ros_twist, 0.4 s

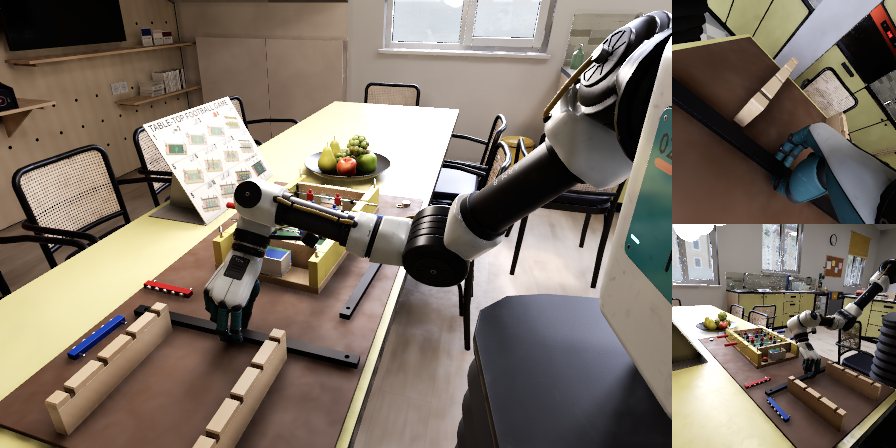R 508 -311 774, 12 -1 -99, 17 99 1, 16, tips 15 32 124, 24 63 125, 6 63 125, -10 40 65, -22 39 59. Base. Camera 253 268 1286, 13 -89 -45, -99 -14 0

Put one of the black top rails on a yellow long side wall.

twist: {linear: {x: 0.000, y: -0.002, z: 0.046}, angular: {x: 0.00, y: 0.00, z: 0.00}}
gripper: {position: 0.000}
thumb: {thumb_x: 0.003, thumb_y: 0.017, thumb_z: -0.007}
index: {index_x: -0.003, index_y: -0.011, index_z: -0.004}
middle: {middle_x: 0.000, middle_y: -0.009, middle_z: -0.003}
ring: {ring_x: 0.000, ring_y: 0.000, ring_z: -0.007}
little: {little_x: 0.002, little_y: 0.001, little_z: -0.006}
cmd_vel: {linear: {x: 0.000, y: 0.000}, angular: {z: 0.000}}
